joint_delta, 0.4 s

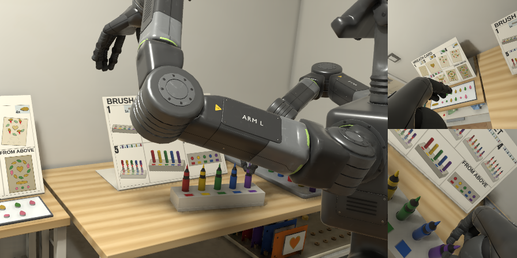R joints 110 39 -109 133 59 -96 114, 406 -163 103, -2 -10 -100, 93 -36 1, 4, tips 15 33 124, 17 58 125, 7 45 63, -10 43 56, -22 41 51. L joints 116 49 -61 90 -101 106 -143, 499 283 417, 0 0 -100, -100 0 0, 96, tips 15 12 123, 21 -106 124, 4 -106 125, -13 -107 122, -28 -104 102. Torso joints 236. Base. Camera -176 999 543, 55 -80 -25, -81 -58 8

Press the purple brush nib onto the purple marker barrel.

R508504509503513496494504t500498500i500502500m500499500r500499500l500500500 L501500500501500501500500 B500500500
